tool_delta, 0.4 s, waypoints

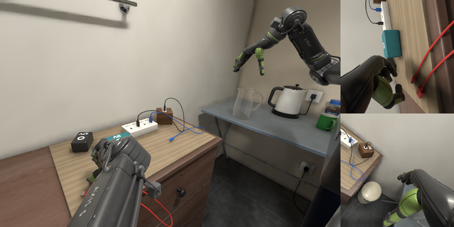R 351 64 707, 0 100 0, -67 0 74, 96, tips 15 -12 123, 21 106 124, 4 106 125, -13 107 122, -28 104 102. L -197 323 341, -75 66 5, -7 0 -100, 10, tips 17 -29 106, 18 -65 107, 6 -43 75, -10 -40 67, -21 -39 59. Base. Camera 378, 2 38 93, 100 -5 0

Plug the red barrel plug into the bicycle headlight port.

R500500500500500500500 L511501510499499501501t500501500i500500500m500500500r500500500l500500500 B500500500
